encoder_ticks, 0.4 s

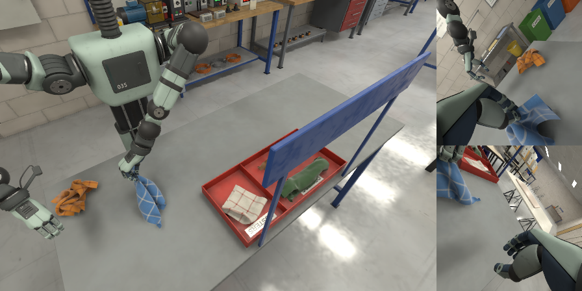R joints 156 52 -29 117 -10 -3 -76, 410 -395 140, 0 1 -100, 92 38 0, 27, tips 13 20 105, 18 59 105, 3 59 105, -11 59 102. L joints 116 -7 45 106 3 1 -66, 356 -140 132, 0 -1 -100, -3 100 -1, 0, tips 13 -30 105, 17 -42 105, 5 -42 105, -10 -38 102. Torso joints 836. Base. Camera 922 -155 770, -58 39 -72, 57 82 -1
3827,2640,1723,3381,1936,2014,1182,27,13,20,105,18,59,105,3,59,105,-11,59,102,3372,1968,2560,3253,2081,2061,1301,0,13,-30,105,17,-42,105,5,-42,105,-10,-38,102,836,0,0,2048

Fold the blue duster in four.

3827,2640,1723,3381,1936,2014,1182,27,13,20,105,17,59,105,3,60,105,-11,59,102,3350,1953,2552,3279,2077,2113,1297,0,17,-60,90,16,-25,97,4,-33,100,-10,-39,102,836,0,0,2048
